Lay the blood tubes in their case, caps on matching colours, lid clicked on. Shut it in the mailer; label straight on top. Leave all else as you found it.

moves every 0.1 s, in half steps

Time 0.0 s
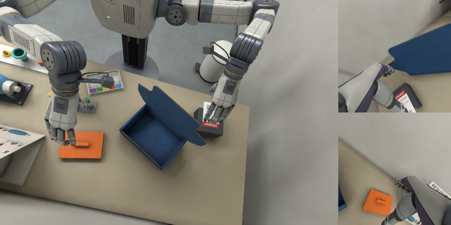C569 R454645285500600500480500402096t515488623i521606624m504606625r487607622l472604602e397624359 L562645309500600500520500598096t515512623i521394624m504394625r487393622l472396602e613621398

hold
Rm500498500
Ri498500500m500481499r500489501l500498501
Ri496500500m500456485r500458494l502476507
Ri495500500m502445462r502437467l506446496
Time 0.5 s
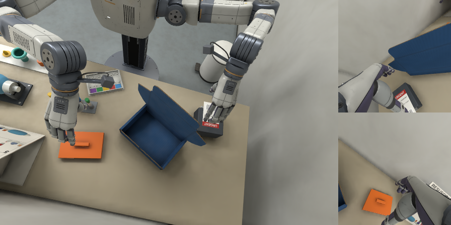C569 R454645285500600500480500402085t515488623i518605624m504571617r487576620l473588608e397624359 L562645309500600500520500598096t515512623i521394624m504394625r487393622l472396602e613621398

Rm502460457r503450448l507439468
Ri498500500m502483470l505462455
Rm501496487l501489465
Rm500499494l500500486
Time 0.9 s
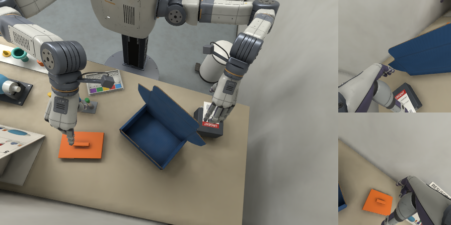C569 R454645285500600500480500402072t515488623i515605624m506544578r490539571l478538564e397624359 L562645309500600500520500598096t515512623i521394624m504394625r487393622l472396602e613621398

Rm500500495r500501495l501500495
Rl501501497
Rr500500498l501500499 Li501500500r500511501l500502501
Rr500500499l500501499 Li502500500m501500500r500542494l502524507
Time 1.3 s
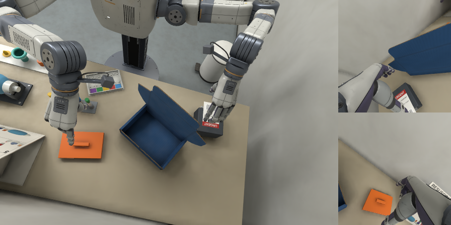C569 R454645285500600500480500402072t515488623i515605624m506544574r490540567l479538561e397624359 L562645309500600500520500598096t515512623i522395624m504394625r487401622l472398603e613621398

Li502500500m502500500r502563467l506554496
Lr503550448l507561468
Ll505538455
Ll501511465
